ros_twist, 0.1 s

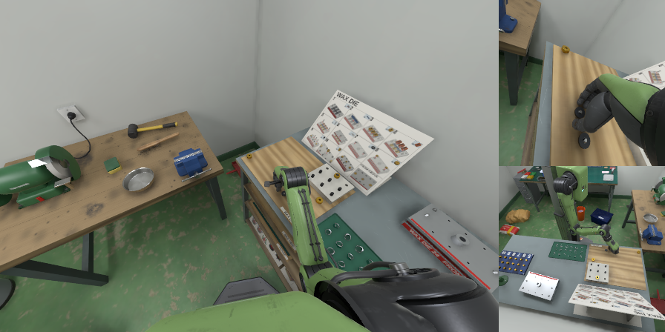R 513 -199 26, 0 0 -100, 99 -15 0, 32, tips 15 23 125, 23 70 126, 6 70 125, -10 40 66. Base. Camera 126 -12 648, 63 -10 -77, -15 -99 0

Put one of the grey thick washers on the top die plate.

twist: {linear: {x: 0.000, y: 0.000, z: 0.000}, angular: {x: 0.00, y: 0.00, z: 0.00}}
gripper: {position: 0.027}
thumb: {thumb_x: -0.002, thumb_y: 0.053, thumb_z: 0.003}
index: {index_x: 0.000, index_y: -0.043, index_z: 0.005}
middle: {middle_x: 0.000, middle_y: -0.041, middle_z: 0.000}
ring: {ring_x: 0.000, ring_y: 0.000, ring_z: 0.000}
cmd_vel: {linear: {x: 0.000, y: 0.000}, angular: {z: 0.00}}
